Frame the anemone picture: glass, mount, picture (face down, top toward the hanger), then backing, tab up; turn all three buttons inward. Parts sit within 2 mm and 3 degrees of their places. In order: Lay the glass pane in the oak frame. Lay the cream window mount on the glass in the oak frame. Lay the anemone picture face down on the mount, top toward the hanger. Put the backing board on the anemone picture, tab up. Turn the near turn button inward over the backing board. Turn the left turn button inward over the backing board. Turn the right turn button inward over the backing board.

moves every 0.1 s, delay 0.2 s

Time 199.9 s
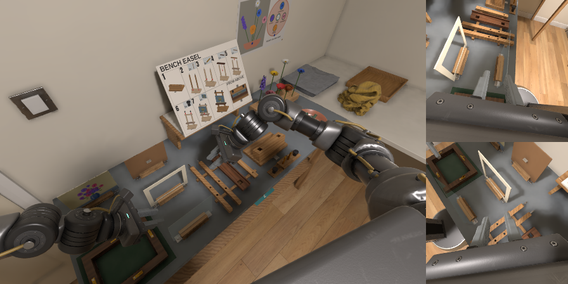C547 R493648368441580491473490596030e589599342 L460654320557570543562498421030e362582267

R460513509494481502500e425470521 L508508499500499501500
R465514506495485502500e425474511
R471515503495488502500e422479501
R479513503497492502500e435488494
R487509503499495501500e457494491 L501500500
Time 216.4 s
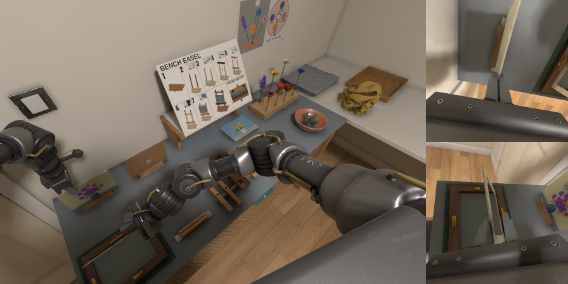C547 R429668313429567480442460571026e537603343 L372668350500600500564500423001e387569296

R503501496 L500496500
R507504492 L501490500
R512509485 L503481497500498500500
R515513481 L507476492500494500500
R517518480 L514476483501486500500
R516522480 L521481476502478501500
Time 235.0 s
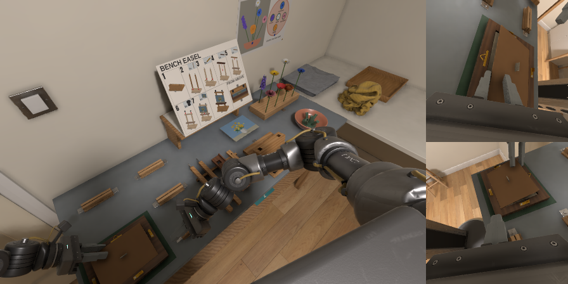C547 R467670310435567463451500587000e570602345 L409686305569568525560466428026e354586249

L496495505
L499490504500500502500e497489504
L508483500500500505500
L520480494500501510496
L532483486500502515500
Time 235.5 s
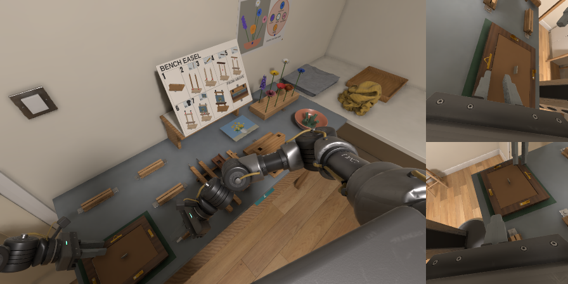C547 R467670310435567463451500587000e570602345 L408685307567570525561467428026e354584251

L541490480500502519500e501491509
L545498477499503520500e509504517
L545503477499503521500e517511528
L542509478499503520500
L536511481499503518500
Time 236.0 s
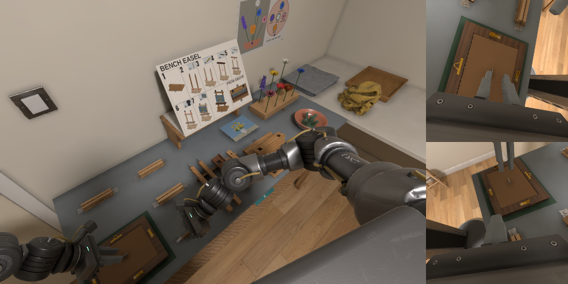C547 R467670310435567463451500587000e570602345 L426679299545586522565485426022e353578255

L526511486499502513500
L516508492500501508500
L507505496
hold
hold
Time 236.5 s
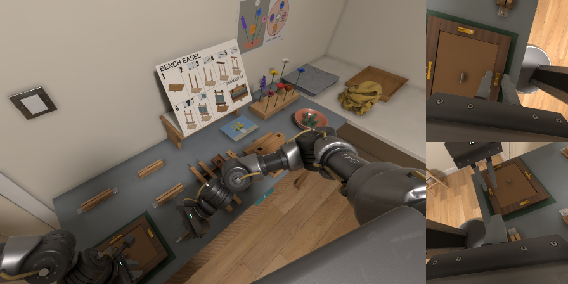C547 R467670309435567463451500587000e569602345 L441684291524595520564500423022e367586271

hold
hold
R497504498 L501502500
R493509496 L500506499
R487517493 L500510499499500500500
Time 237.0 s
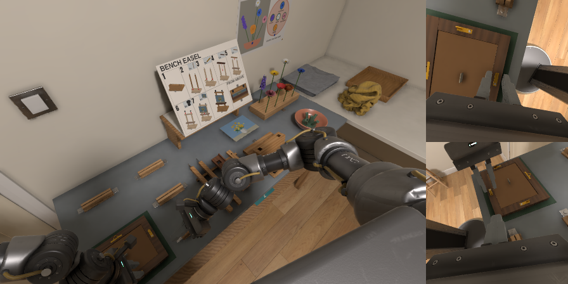C547 R467671310435567463451500587000e569602345 L441684291524595520564500423022e368586272

R483523491 L500512499
R481527489500500499500 L501510500
R482527490 L501507500500500500478
R485525491
R489521493 L500501500
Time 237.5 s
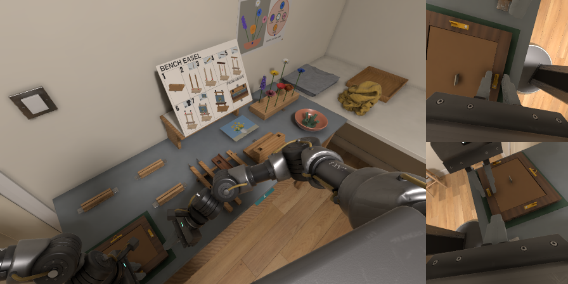C547 R459681305436567463451501587000e562608342 L441689291524595519564499423022e369590271

R494516496
R497511499
R499507500
R500505499
R501506500
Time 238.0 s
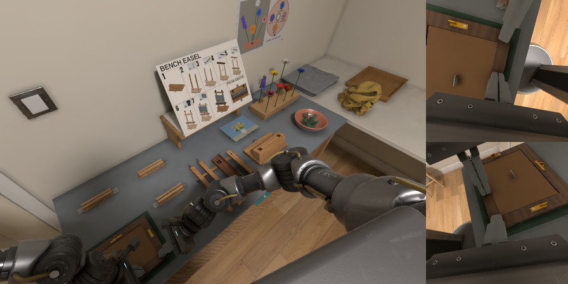C547 R454689303435567463451500587000e555614337 L441690291524595519564500423001e369590271

hold
hold
hold
L500500501500496500500
L499500501500491500500
L498500502500483500500
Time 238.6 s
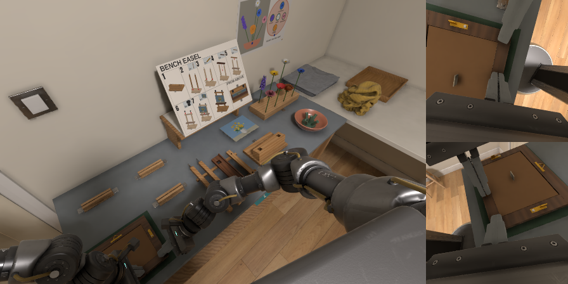C547 R454689303435566463451500587000e554614337 L441690291524595520564500423001e369590272

L496500503499477500500
L495500503499473500500e504507500
L495500503500471500500e506507502
L494500502500470500500e508508503
R502506500 L494500502500470500500
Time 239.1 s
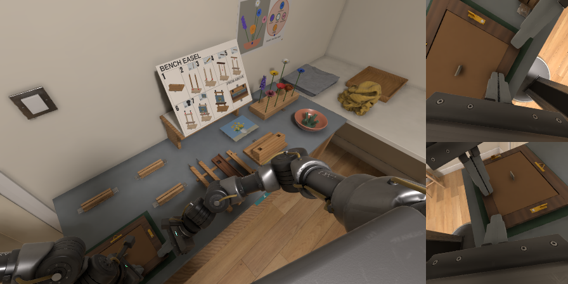C547 R454689303435566463451500587000e554614337 L440690292516595526585500447001e370593270

L494500501500470500500
L494500501500470500500
L494500500500470500500
L494500499500470500500
L494500499500470500500
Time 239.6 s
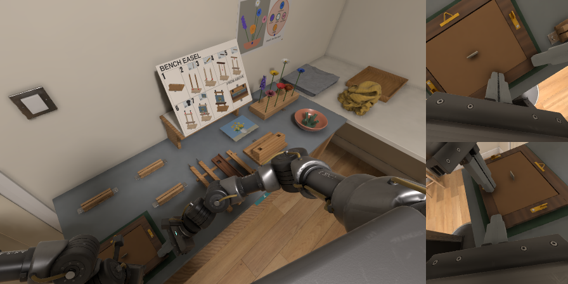C547 R454689303435566463451500587000e554614337 L437690293501595530600500497001e375598273

L494500498500470500500e525504520
L495500498500471500500e528494527
L495500498500473500500e527489528
L497500498500479500500e520491521
L498500499500487500521e514493514
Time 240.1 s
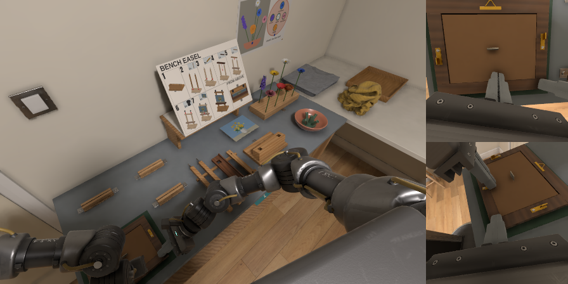C547 R454689303435566463451500587000e555614337 L434690292486595527588500547001e386601281

L499500499500493500500
L499500499500496500500e505494507
Le504495506
L500500501
hold
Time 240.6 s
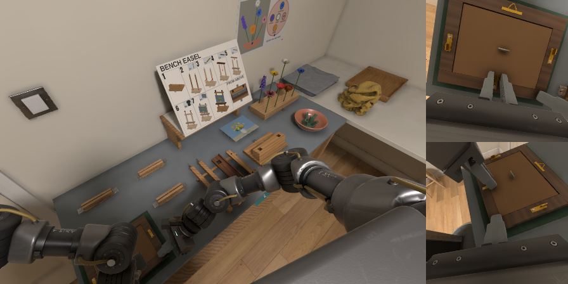C547 R454689303435566463451500587000e554614337 L433690291480595523576500565021e393597288

hold
hold
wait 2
L499497500
L497492500499500499500e499488506
L489486496497500497500e486476505
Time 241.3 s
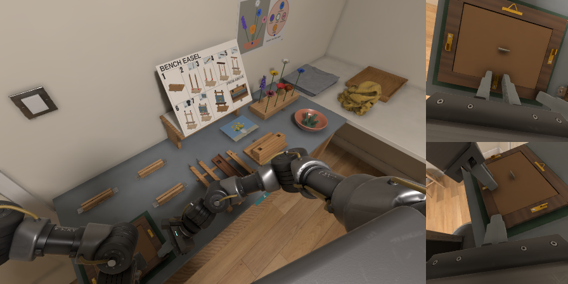C547 R454689303435566463451500587000e554614337 L433690291480595523576500565022e393596289

L478483492494500495500e465473491
L464487486490500493500e439478465
L455494482488501490500e429480446
L454502482488501489500
L461509484489501489500
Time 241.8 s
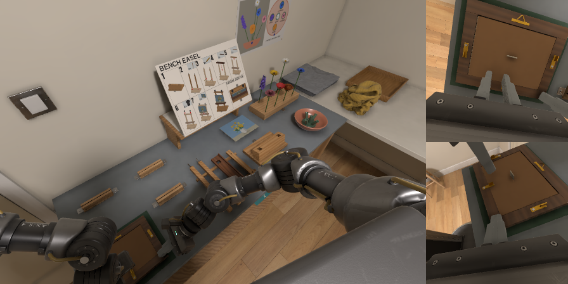C547 R454689303434566463451500587000e554614337 L424683288485598515576501566022e379587284

L474514490492500493500
L486517495496500496500
L495513499
L498509500
hold
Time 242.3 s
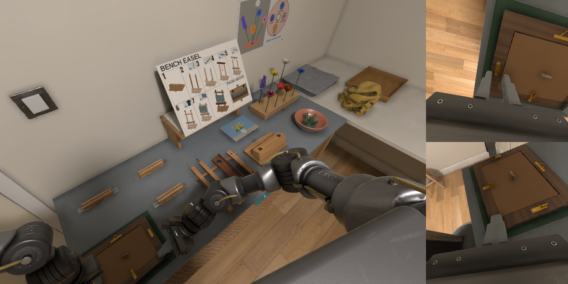C547 R454689303435566463451500587000e555614338 L408687282499600500576501565022e360583264

hold
hold
L500500501500500500478
L500501501
hold
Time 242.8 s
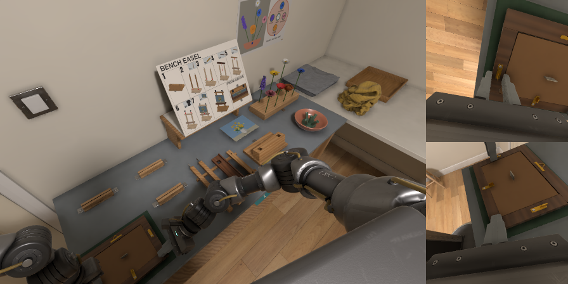C547 R454689303435566463451500587000e555614337 L407690281500600500576500565022e360584263

hold
hold
hold
hold
hold
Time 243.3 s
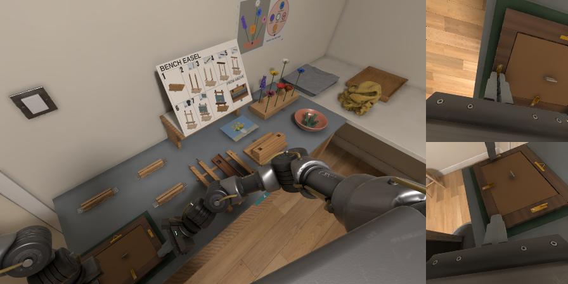C547 R454689303435566463451500587000e554614337 L408690282500600500576500565001e360584263

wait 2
L500500500500496500500
L500500501500491500500
L501500502499483500500
L502500503499477501500
L502500504500473501500
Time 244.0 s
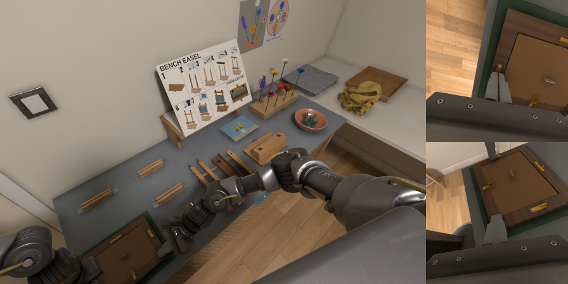C547 R454689303435566463451500587000e554614337 L408690281501600500573500569001e360585263

L501500505500471500500e502502501
L501500505500470500500
L500500505500470500500
L499501505500470501500
L499501505500470501500
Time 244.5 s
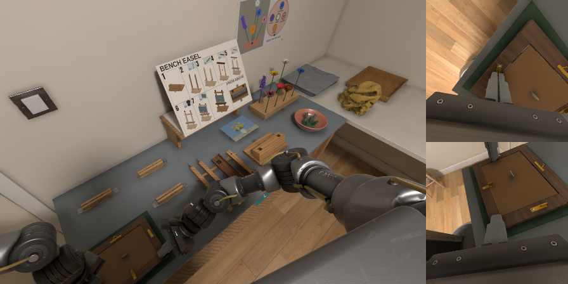C547 R454689303435566463451500587000e554614337 L409690283500600499534501594001e361587263

L498501505500470501500
L498501505500470500500
L497501505500470501500e501502500
L497501505500470501500e500501500
L496501504500472501500e500502499
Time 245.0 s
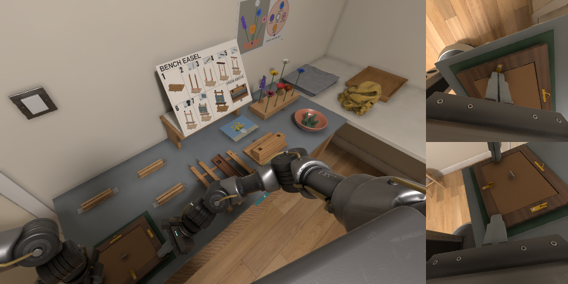C547 R454689303435566463451500587000e554614337 L409690286500600499487501599001e362589262

L496501503500474500500
L497501502499480500500
L497501501499487500521
L498501500500493501500
hold
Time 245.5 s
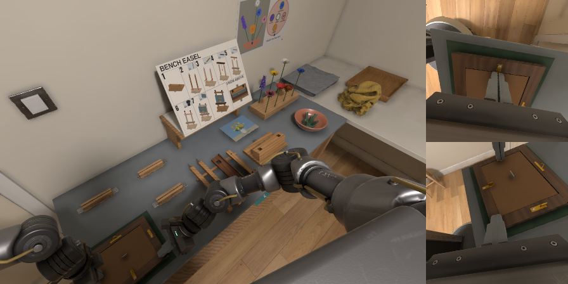C547 R454689303435566463451500587000e554614337 L408690288501600500441500581001e362590261

L500500501500499500500
hold
hold
hold
hold
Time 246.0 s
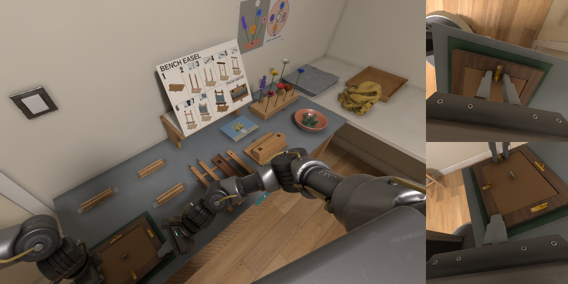C547 R454689303435566463451500587000e554614337 L408690288500600499434500575022e362591261

hold
L500497501
L502492502500501500500
L506487507499504499500
L511484512499509499500
L516485517498517497500
L519489521497524496500
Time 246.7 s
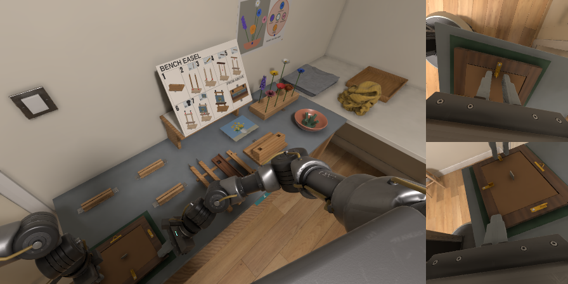C547 R454689303435566463451500587000e554614337 L408688289500600499435500576022e362589263

L521493522496528495500
L521496522496530495500e519492529
L520497521497531494500e519491527
L520498522498531493500
L521499522498531492500
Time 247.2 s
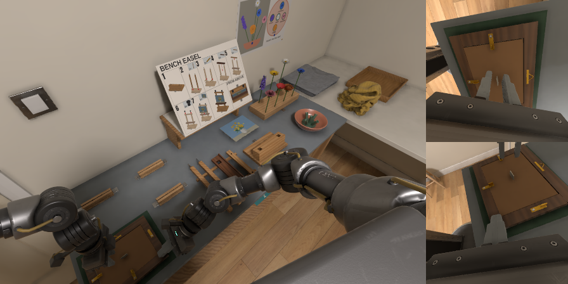C547 R454689303435566463451500587000e554614337 L419682299506600493473509596022e369585275

L521500521499531492500
L520500521499531491500
L520501522500531491500
L521502522500531490500
L520504520500530490500
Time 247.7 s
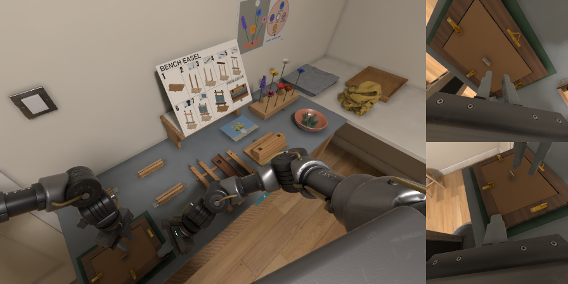C547 R454689303435566463451500587000e554614337 L430681310513598484530511595022e381583287

L518507519501526491500
L515510516501521493500
L510514511501513495500
L505516506501506498500
L501513502
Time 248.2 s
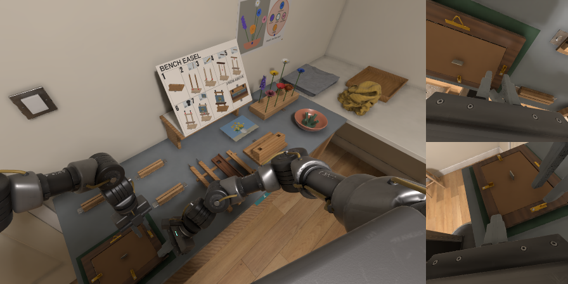C547 R454689303435566463451500587000e554614337 L440684320519595476572502569022e395583297

L500508500500500500478
L499505500
hold
hold
hold
